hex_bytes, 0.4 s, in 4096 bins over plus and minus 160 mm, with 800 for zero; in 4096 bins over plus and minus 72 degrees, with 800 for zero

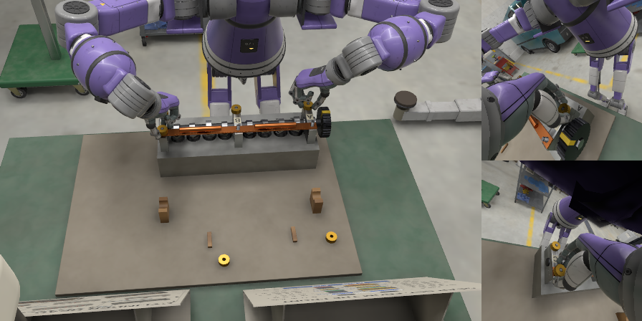R -182 846 827, 1 100 0, 40 0 92, 29, tips 15 25 124, 24 69 125, 6 68 125, -10 40 66. L 185 848 923, 0 100 0, 89 0 -45, 18, tips 16 -32 124, 24 -65 125, 6 -64 125, -10 -40 63. Base. Camera 1001, 1 76 65, 100 -1 0

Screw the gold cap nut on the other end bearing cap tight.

7FD7F77F67FF8025C4D3380084F8068007C280180D7B68008008008007FD7F2805803803D44F6480185B81E8097AF8158027DB80D8007F9806800800800
